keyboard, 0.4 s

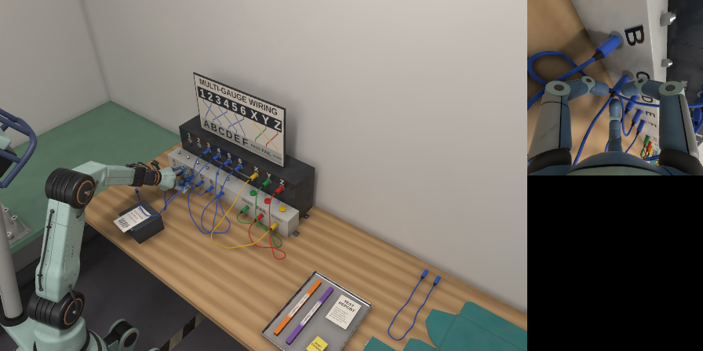R -344 1143 1319, 60 59 54, 78 -57 -26, 20, tips 0 -19 132, 15 9 132, -16 9 132. Base. Camera 1186, -2 65 76, 100 3 0

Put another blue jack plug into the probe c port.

> a2 f2 s1 x7 thumb 0 5 0 index -4 -3 0 middle 4 -3 0
